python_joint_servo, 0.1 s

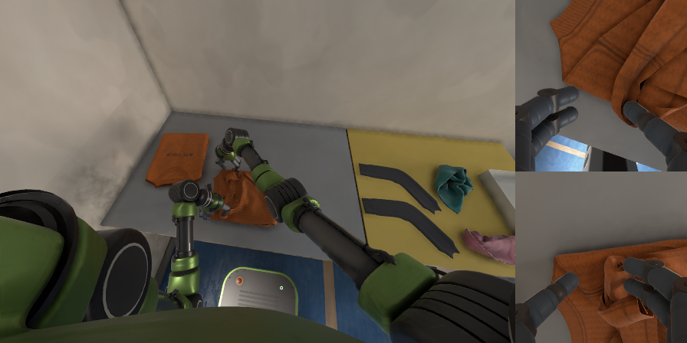R joints -36 49 37 31 -65 121, 606 224 56, 0 -5 -100, -5 -100 5, 44, tips 0 -32 146, 12 30 147, -12 30 147. L joints 14 -15 128 39 -106 107, 359 228 56, -2 4 -100, 29 -95 -5, 44, tips 0 31 146, 12 -30 147, -12 -30 147. Torso joints 615. Base. Head 8 56. Camera 104 12 809, 55 8 -83, 14 -99 0
right.servo_j([-0.636, 0.860, 0.653, 0.542, -1.132, 2.114])
right.gripper.move(0.044)
right.move_thumb(0.000, -0.032, 0.146)
right.move_index(0.012, 0.030, 0.147)
right.move_middle(-0.012, 0.030, 0.147)
left.servo_j([0.240, -0.270, 2.237, 0.679, -1.849, 1.862])
left.gripper.move(0.044)
left.move_thumb(0.000, 0.031, 0.146)
left.move_index(0.012, -0.030, 0.147)
left.move_middle(-0.012, -0.030, 0.147)
torso.move(0.615)
base.move(0.000, 0.000, 0.000)
head.move(0.141, 0.978)

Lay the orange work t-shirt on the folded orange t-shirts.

right.servo_j([-0.634, 0.835, 0.777, 0.521, -1.219, 2.166])
right.gripper.move(0.047)
right.move_index(0.012, 0.031, 0.147)
right.move_middle(-0.012, 0.032, 0.147)
left.servo_j([0.229, -0.244, 2.298, 0.693, -1.909, 1.928])
left.gripper.move(0.047)
left.move_thumb(0.000, 0.033, 0.146)
left.move_index(0.012, -0.031, 0.147)
left.move_middle(-0.012, -0.031, 0.147)
